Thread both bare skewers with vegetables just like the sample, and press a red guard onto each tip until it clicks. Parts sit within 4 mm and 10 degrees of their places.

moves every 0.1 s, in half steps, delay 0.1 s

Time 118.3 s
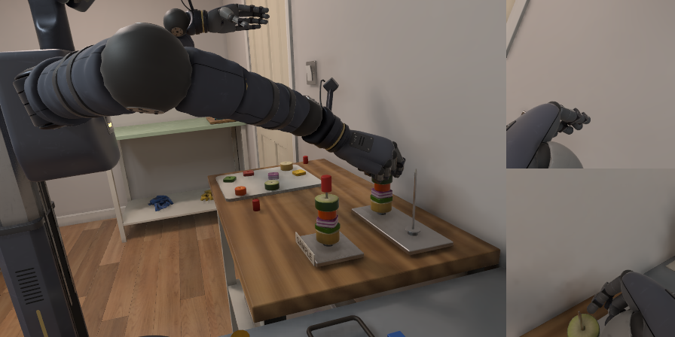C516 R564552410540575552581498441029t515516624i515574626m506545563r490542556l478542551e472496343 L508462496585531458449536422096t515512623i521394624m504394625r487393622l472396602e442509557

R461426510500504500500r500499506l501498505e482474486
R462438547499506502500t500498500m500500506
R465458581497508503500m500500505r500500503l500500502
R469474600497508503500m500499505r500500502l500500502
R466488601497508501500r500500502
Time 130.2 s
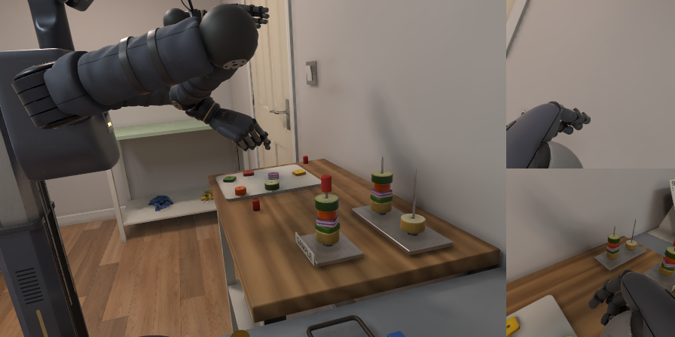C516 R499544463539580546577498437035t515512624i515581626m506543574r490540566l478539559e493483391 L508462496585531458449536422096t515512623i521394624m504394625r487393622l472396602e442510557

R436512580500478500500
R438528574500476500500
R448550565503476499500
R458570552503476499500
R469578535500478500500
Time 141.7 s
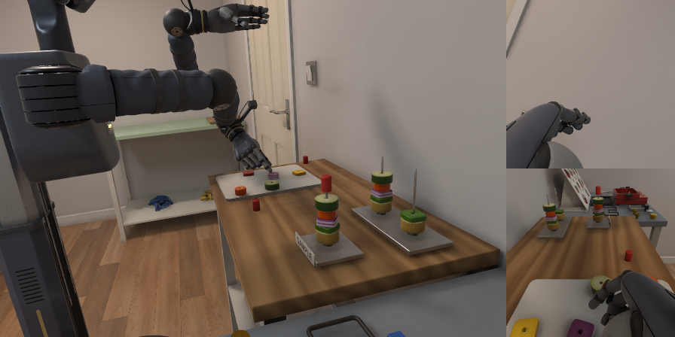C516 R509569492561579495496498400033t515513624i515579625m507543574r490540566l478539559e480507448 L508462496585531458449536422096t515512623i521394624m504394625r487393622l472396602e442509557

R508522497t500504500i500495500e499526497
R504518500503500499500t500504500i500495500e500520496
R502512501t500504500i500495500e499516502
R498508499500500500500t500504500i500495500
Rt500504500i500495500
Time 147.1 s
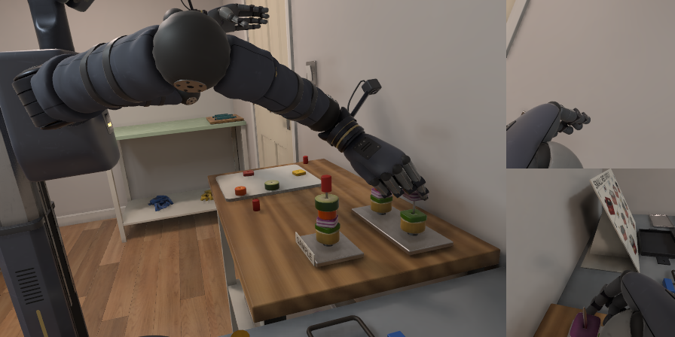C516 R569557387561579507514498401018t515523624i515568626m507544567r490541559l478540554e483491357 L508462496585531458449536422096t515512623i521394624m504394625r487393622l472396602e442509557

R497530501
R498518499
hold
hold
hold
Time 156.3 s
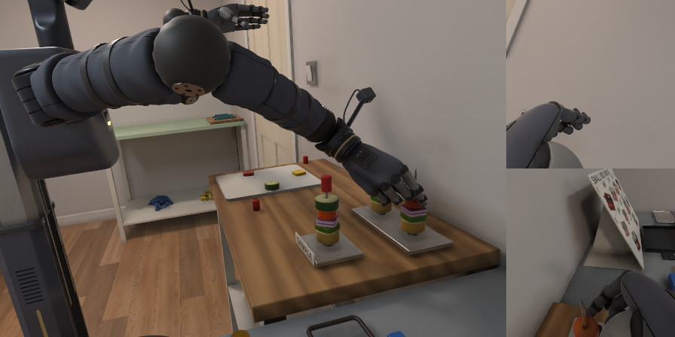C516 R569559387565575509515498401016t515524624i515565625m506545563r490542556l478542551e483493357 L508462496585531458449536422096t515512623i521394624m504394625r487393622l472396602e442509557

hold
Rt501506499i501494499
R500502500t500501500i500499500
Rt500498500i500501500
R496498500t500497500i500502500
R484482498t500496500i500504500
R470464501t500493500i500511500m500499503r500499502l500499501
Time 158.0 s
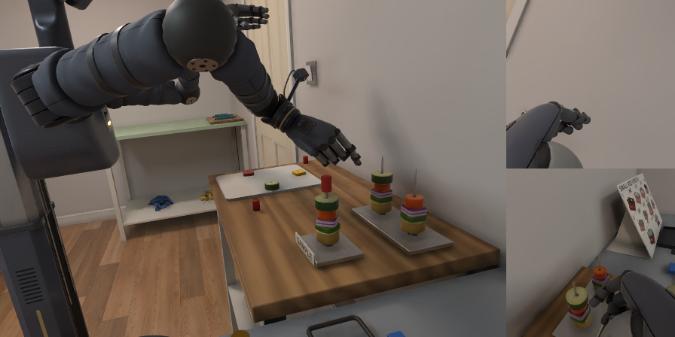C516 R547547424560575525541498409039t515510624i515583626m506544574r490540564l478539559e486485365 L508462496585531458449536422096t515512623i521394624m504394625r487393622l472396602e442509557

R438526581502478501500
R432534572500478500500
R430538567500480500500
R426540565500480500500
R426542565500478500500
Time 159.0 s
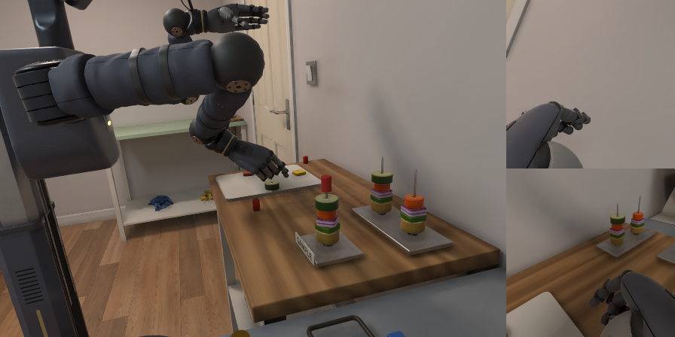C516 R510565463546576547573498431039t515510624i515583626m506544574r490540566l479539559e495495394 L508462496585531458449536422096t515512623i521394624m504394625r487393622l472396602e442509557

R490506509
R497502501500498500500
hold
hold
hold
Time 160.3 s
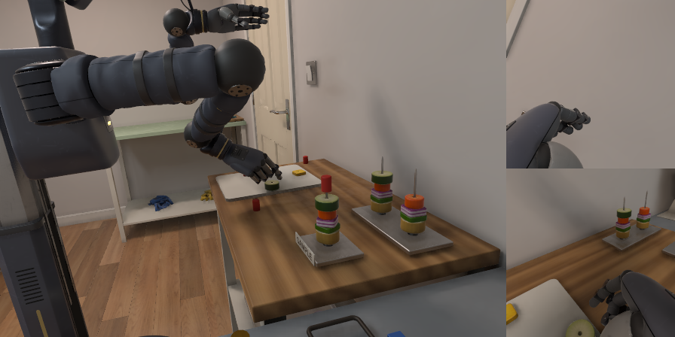C516 R507567466544576548575498434039t515510624i515583626m506544574r490540566l479539559e495496397 L508462496585531458449536422096t515512623i521394624m504394625r487393622l472396602e442509557

R507526509t500505500
R504524506t500504500i500495500
R503518503t500504500i500494500
R500514500i500494500
R500508500t500504500i500494500
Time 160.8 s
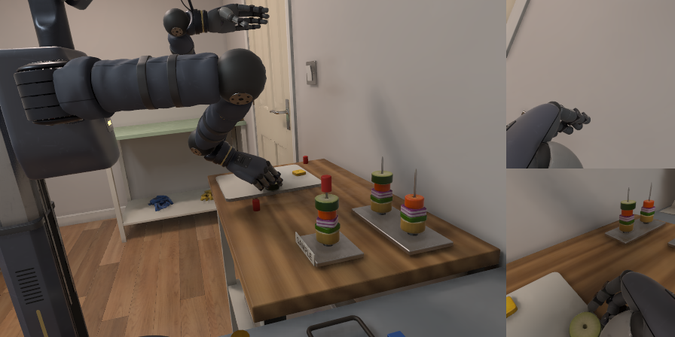C516 R509573468544576548575498434028t515517624i515575626m506544574r490540566l479539559e495500399 L508462496585531458449536422096t515512623i521394624m504394625r487393622l472396602e442509557

Rt500504500i500494500
Rt501500500i500498500
Rt500504500i501494499m500500499
R500496500t500509499i501490498m500500497r500500497l500500498
R500476500t500512498i501489497l501500497
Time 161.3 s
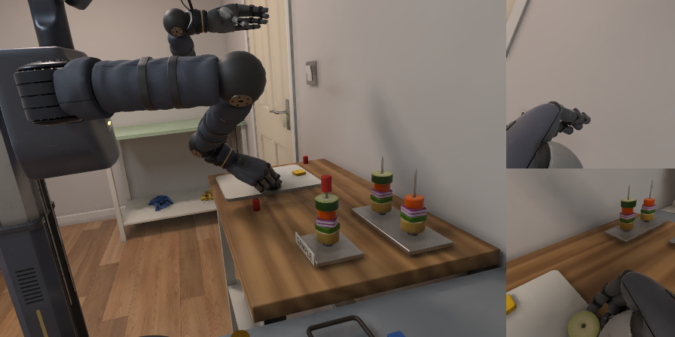C516 R509574468544576548575498434025t515518624i515571626m507544574r490540566l479539559e495501399 L508462496585531458449536422096t515512623i521394624m504394625r487393622l472396602e442509557

R504456495t501512498m500500497r500500497
R521446470500506500500t501514497i501488497m500500497r500500497l501501497
R540446443500510500500t501513498i502488498m500500497r500500497
R553454427500510500500m500500497r500500497l500500498
R560464421500512500500m500500497r500500497l500500498
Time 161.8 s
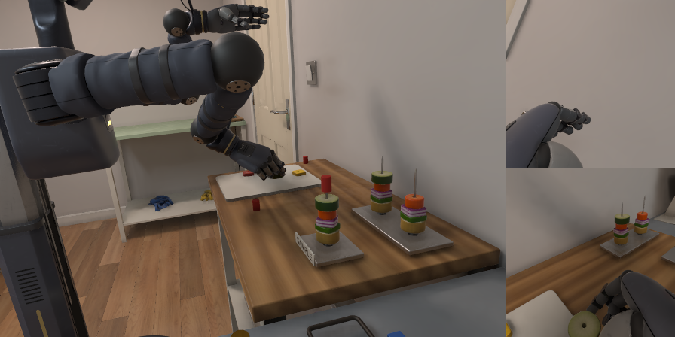C516 R513563461546576546572498431022t515520624i515570625m507544569r490540561l479540555e494493390 L508462497585531458449536422096t515512623i521394624m504394625r487393622l472396602e442509557

R561468419498514499500e476470419
R558468420498514499500m500500497r500501498l500501498e472472424
R558466420500514500500e468480425
R561466419501512498500e466486430
R561468419501512498500i501488497m500501498r499501499l500501499
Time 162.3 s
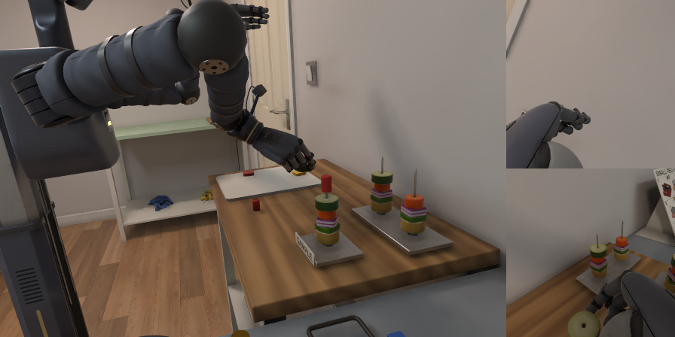C516 R530553439551576540563498423022t515520624i515570626m507544565r490541558l479541552e487486368 L508462496585531458449536422096t515512623i521394624m504394625r487393622l472396602e442509557

R560468421500514500500
R560468421498514499500
R560466421498512499500r500501499
R559468418500512500500
R559470418500514500500e475496471
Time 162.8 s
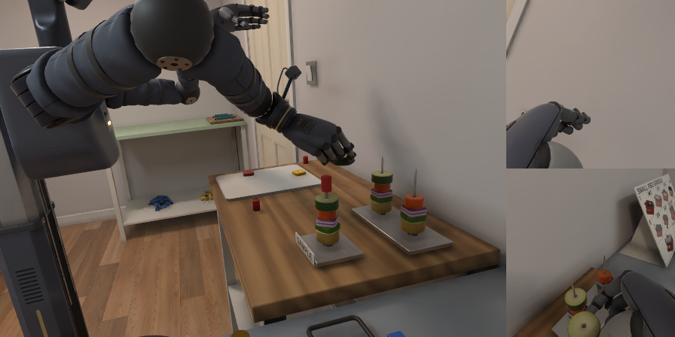C516 R547545416556576534554497416022t515520624i515569625m507545563r490542557l478542551e478484352 L508462496585531458449536422096t515512623i521394624m504394625r487393622l472396602e442509557

R561476419500514500500e479494477
R560482421500514500500e485512479
R556490425498512499500e490520483
R548498435498510499500
R533500455501508498500
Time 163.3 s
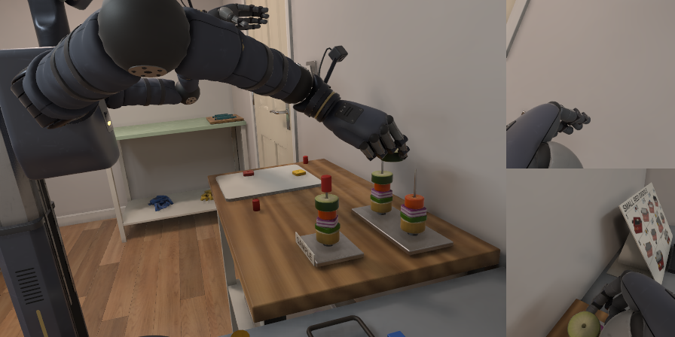C516 R564539394559576526543498410022t515520624i515569625m507545563r490542556l478542551e472486345 L508462496585531458449536422096t515512623i521394624m504394625r487393622l472396602e442509557

R519500475
R508500490
hold
hold
hold
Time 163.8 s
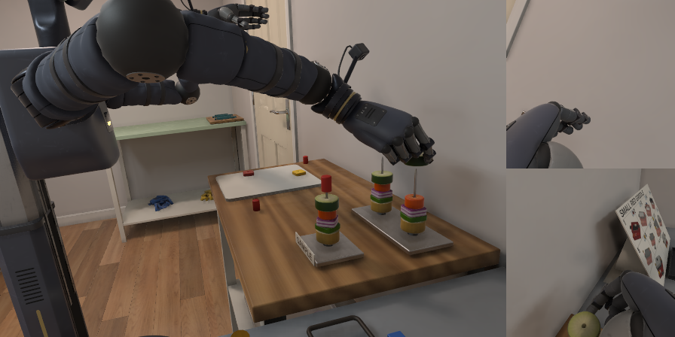C516 R569539387561575525540498408022t515520624i515569625m507545563r490542556l478542551e472487345 L508462496585531458449536422096t515512623i521394624m504394625r487393622l472396602e442509557

hold
R498508499
R501516498
R501518498
R500520500
R500528500
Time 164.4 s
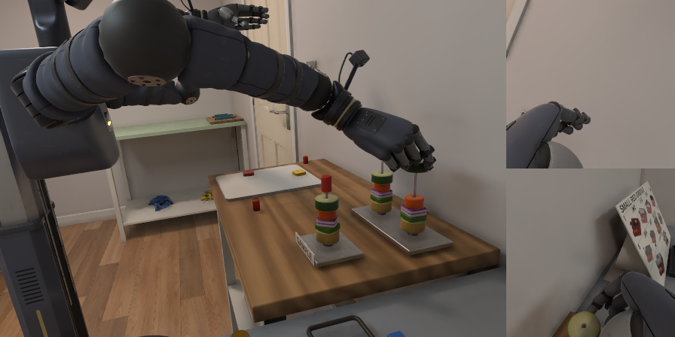C516 R569542386561575525540498408022t515520624i515569625m507545563r490542556l478542551e473488345 L508462496585531458449536422096t515512623i521394624m504394625r487393622l472396602e442509557

R500538500
R500542500
R500542500
R498530499
R498518499
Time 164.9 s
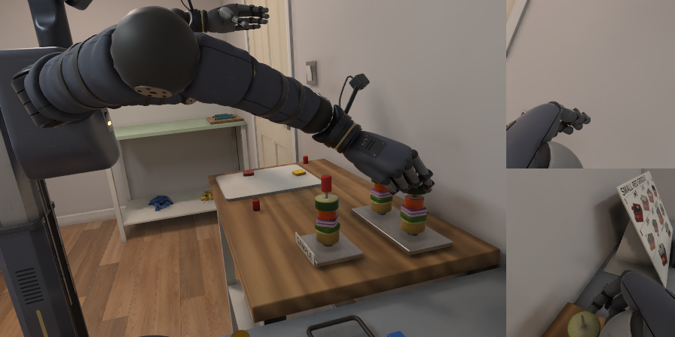C516 R569553386561575525540498408022t515520624i515569625m507545563r490542556l478542551e474492346 L508462496585531458449536422096t515512623i521394624m504394625r487393622l472396602e442509557

hold
hold
hold
R500500500t501506499i501494499
R500502500t500501500i500500501
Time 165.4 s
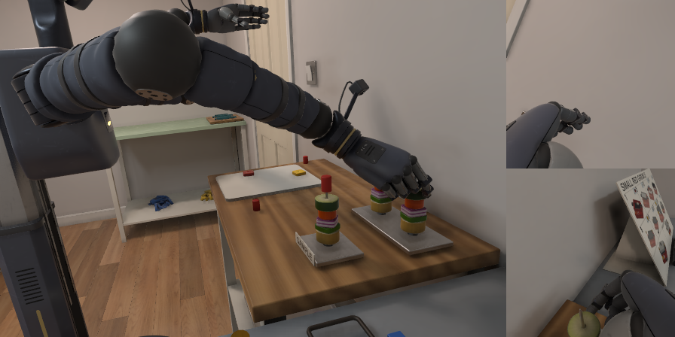C516 R569555386561575525540498408022t515520624i515569625m507545563r490542556l478542551e475493346 L508462496585531458449536422096t515512623i521394624m504394625r487393622l472396602e442509557

Rt500498500i500502500
R498498499t500497500i500502500
R487484495t500496500i500503499
R473466493t500493500i500509500m500499503r500499502l500499501
R453446498500504500500t500496500i500508500m500499507r500497503l500498504e472480474
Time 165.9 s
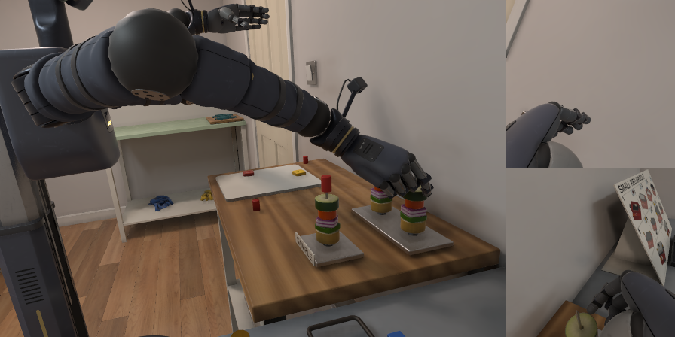C516 R567553386561575525540498408028t515516625i515573626m507545563r490542556l478542551e474492345 L508462496585531458449536422096t515512623i521394624m504394625r487393622l472396602e442509557

R439434508500508500500t500499500i500505500m500498507r500499506l500499503
R430444530500514500500m500499507l501499505
R427464553499518502500m500500505r500499503l501499504
R426492565499520502500r500500502l501499504
R425516569500520500500r500500502l500500502
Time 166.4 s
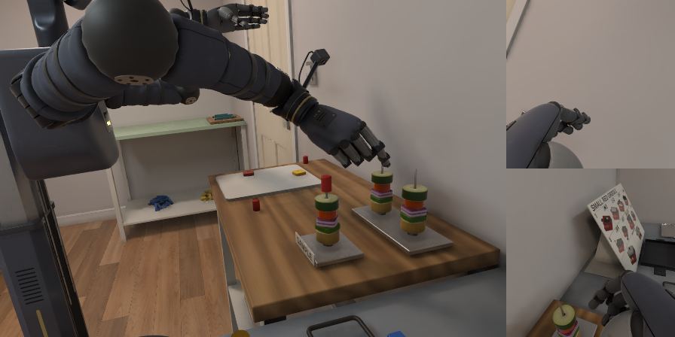C516 R549539393563575517529498404033t515513625i515580626m507543573r490540563l479539557e470488342 L508462496585531458449536422096t515512623i521394624m504394625r487393622l472396602e442509557

R424532566500520500500r500500502l500500502
R425540563500518500500r500500502e550500568
R425544563500518500500
R425544565499520502500
R426544565499518502500e549502597
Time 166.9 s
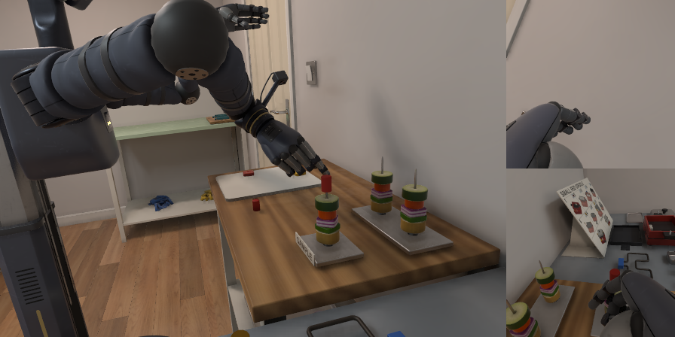C516 R529549410566575506511498401033t515513625i515580626m507544574r490540565l478539560e483488358 L508462496585531458449536422096t515512623i521394624m504394625r487393622l472396602e442509557

R427544563500518500500e543484612
R427542563500518500500e535482622
R427540563501520503500e525486626
R427542563501520503500e515486629
R429542560499518502500e504490631
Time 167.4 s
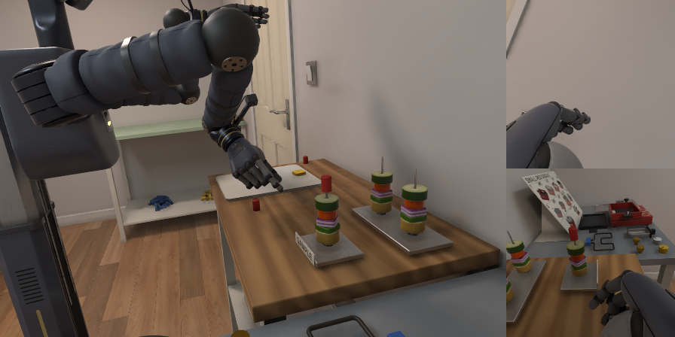C516 R509560427566575494493498400033t515513625i515580626m507544574r490540566l478539560e493486389 L508462496585531458449536422096t515512623i521394624m504394625r487393622l472396602e442509557

R435536554499516502500e494492618
R445530545502514501500e490502589
R461522532502510501500
R478514517
R491506507501502503500
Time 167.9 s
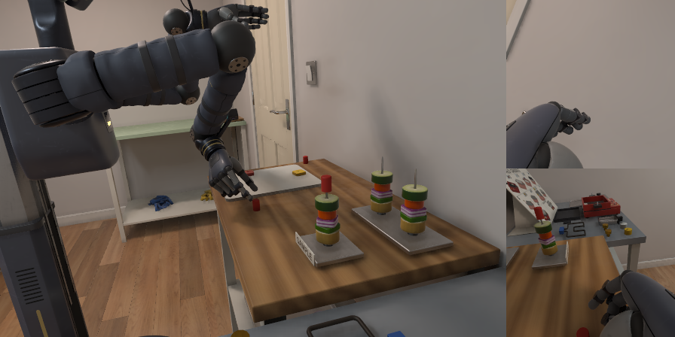C516 R494569439564575485481498402033t515513625i515580626m507544574r490540566l478539560e492486417 L508462497585531458449536422096t515512623i521394624m504394625r487393622l472396602e442509557

hold
R500500500500500500500
hold
R502502501t500504500i500496500
R508510497t500505500i500495500
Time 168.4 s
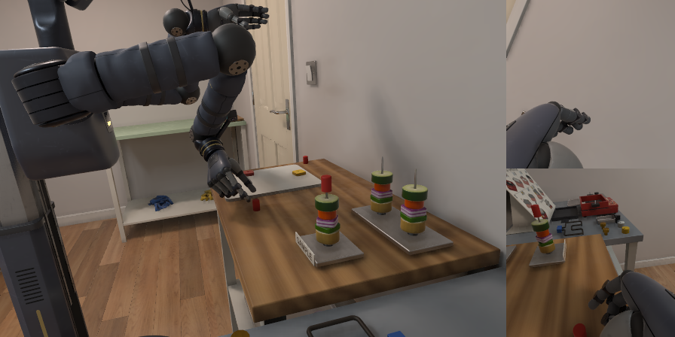C516 R493569439564576485480498402033t515514625i515580626m507544574r490540566l478539560e492487418 L508462496585531458449536422096t515512623i521394624m504394625r487393622l472396602e442509557

R513520494t500505500i500495500
R512524496t500505500i500494500
R510522497t500504500i500494500
R504518500t500504500i500494500
R500514500t500505500i500494500
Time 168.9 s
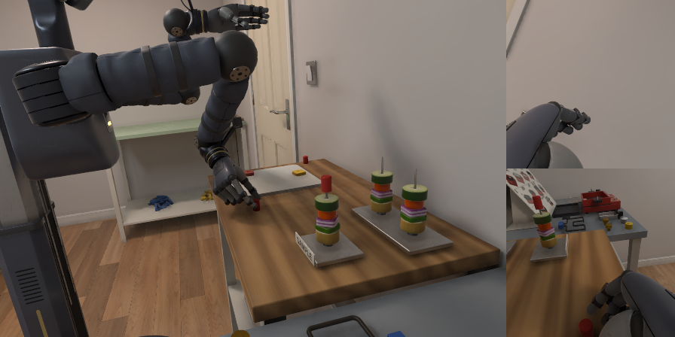C516 R496575438564576485480498402022t515521625i515571626m507543574r490540566l478539560e493490418 L508462496585531458449536422096t515512623i521394624m504394625r487393622l472396602e442509557

Rt500505500i500494500
Rt500505500i501494500
R500500500t500505500i501494500
Rt500505500i501494500
Rt499505500i500494500
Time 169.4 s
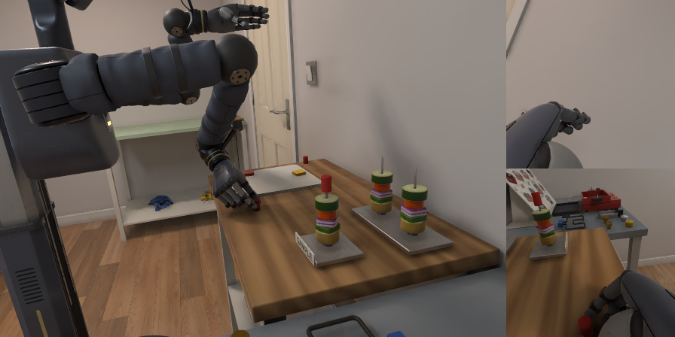C516 R496576438564576485480498402010t515528625i516562626m507544574r490540566l478539560e493492418 L508462496585531458449536422096t515512623i521394624m504394625r487393622l472396602e442509557

Rt499505500i500494500
Rt500504499i500496499
R501496498t501508498i501492497m500500499r500501499l500500498
R501478498t501512496i502488495m500500497r500500497l501500497
R506456496
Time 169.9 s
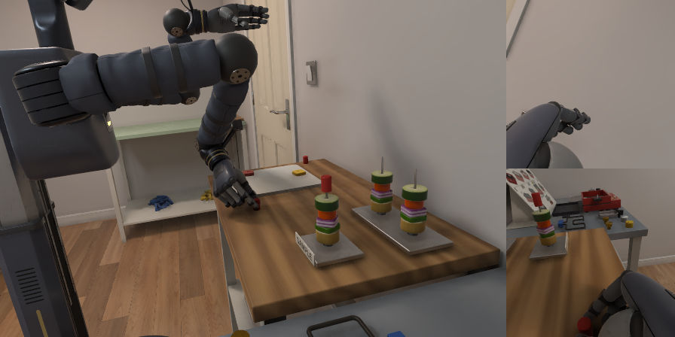C516 R496575438564576485480498402006t515530625i516559626m507544573r490540565l478539559e493491418 L508462496585531458449536422096t515512623i521394624m504394625r487393622l472396602e442509557

R528444479t501514496i502487496m500500497r500500497l501501497
R555440460t501510498i501491498m500500497r500500497
R573448447t501507499i501494499m500500497l500500498
R581458442m500500497r500501497l500500498
R583460443i501493498m500500497r500501498l500501498
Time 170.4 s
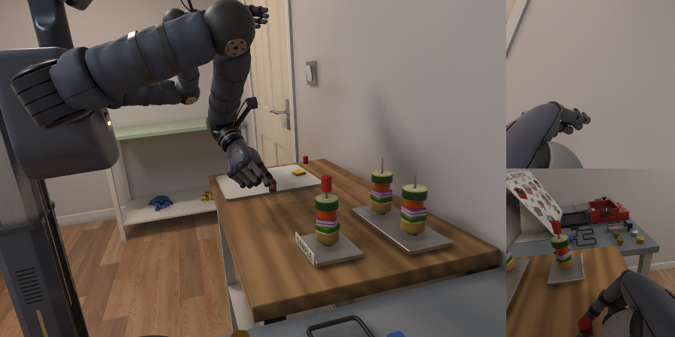C516 R509561429564576486480498402006t515530625i516559626m507544568r490540561l479540555e493479405 L508462496585531458449536422096t515512623i521394624m504394625r487393622l472396602e442509557

R581460444
R581460444t500509497i501491497r500501499e485470440
R581460442t500508498i501492498e483474446
R581460442t501509497i502491497e484484448
R581462442t501510497m500501499l500500499e487504441
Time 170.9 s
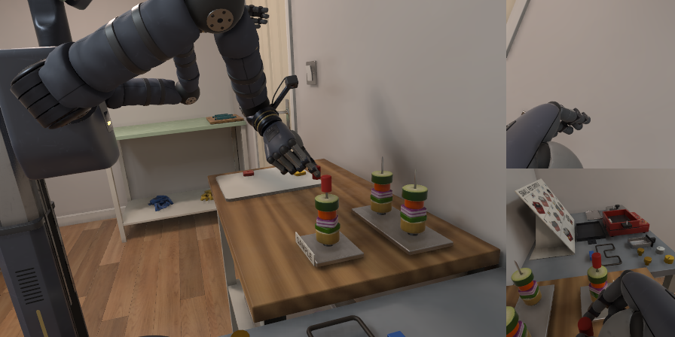C516 R532550413564576486480498402006t515530625i516559626m507544566r490542558l479541553e489471386 L508462496585531458449536422096t515512623i521394624m504394625r487393622l472396602e442509557

R581462442t501509498r499501499e490512444
R581464442t501510498i501491497m500501498e492520449
R583466443t501511497i501490496r500501498l500501499e494528455
R581474442t501513496i501489496e496530466
R577486447t502514496i502488496m500500499l500501499e499526480
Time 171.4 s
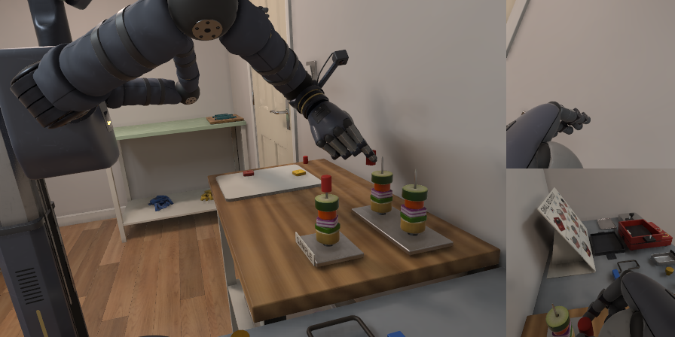C516 R555540397563576485480498402006t515531625i516558626m507545564r490543557l478541552e486475372 L508462496585531458449536422096t515512623i521394624m504394625r487393622l472396602e442509557

R567494456e503528488
R547500469i502487496e504522495
R526502483
R511500494t501511497i501489496
R502498501501500498500t500507498i501492497
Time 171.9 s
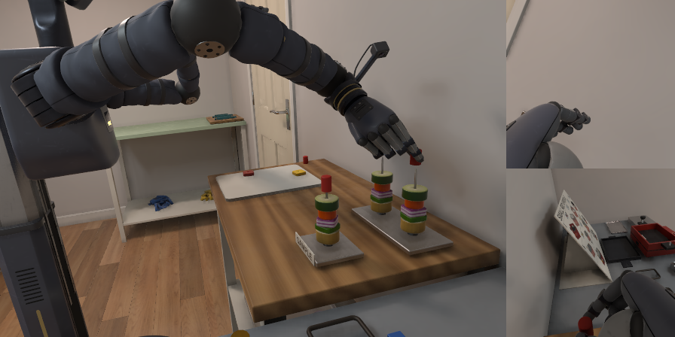C516 R569539387564576485480498402006t516531624i516558626m507545563r490543556l478542551e487481369 L508462496585531458449536422096t515512623i521394624m504394625r487393622l472396602e442509557

R499500502t500506499i501493498m500499501r500500501l501499501
Rm500499502r500499502l501499502
Ri501494498m499499503
hold
hold
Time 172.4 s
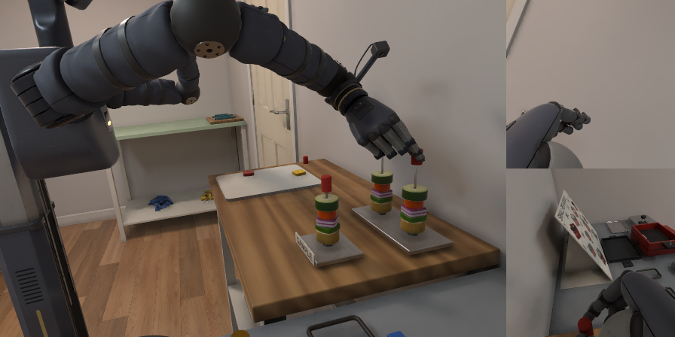C516 R569539387564575486480498402006t515530625i516558626m506544566r490542558l479541553e487481369 L508462496585531458449536422096t515512623i521394624m504394625r487393622l472396602e442509557

R499500502
hold
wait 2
R497508501
R497514501
R500518500
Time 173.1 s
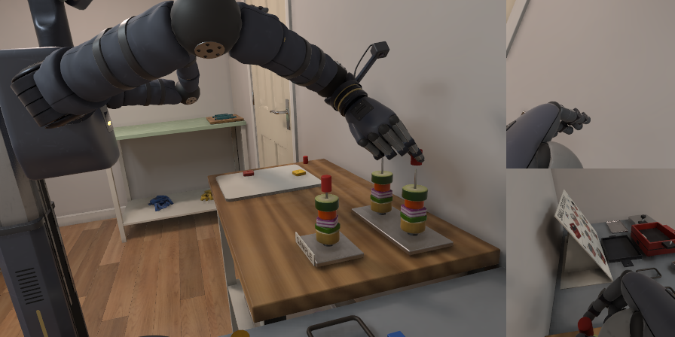C516 R569539387564575486480498402006t515530625i516559626m506544566r490542558l479541553e487481369 L508462496585531458449536422096t515512623i521394624m504394625r487393622l472396602e442509557

R500518500
R500518500
R500516500e501516496
R500514500e500518494
R500512500e500518494
